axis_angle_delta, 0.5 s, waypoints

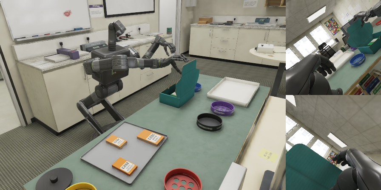R 654 75 265, 91 1 -43, 43 0 91, 86, tips 15 -4 125, 21 97 126, 4 97 126, -13 98 122, -28 99 105. L 271 534 205, 54 -20 -82, -77 28 -57, 45, tips 15 -17 124, 21 -77 125, 4 -77 125, -12 -78 122, -28 -80 109. Base. Camera 1223 -1036 654, -58 69 -43, 78 63 -3

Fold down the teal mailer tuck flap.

right position: 3.2 0.1 -1.2; rotation: -0.07 -1.00 -0.03 0.8; gripper: 7.7; thumb: 0.0 0.4 0.0; index: 0.0 -0.5 0.0; middle: 0.0 -0.7 0.0; ring: 0.0 -0.7 0.0; little: 0.0 -0.7 0.3
left position: 0.0 0.0 0.0; rotation: 0.05 1.00 0.04 0.1; gripper: 4.5; thumb: 0.0 0.0 0.0; middle: 0.0 0.0 0.1; ring: 0.0 0.0 0.0; little: 0.0 0.0 0.0
base: 0.0 0.0 0.0
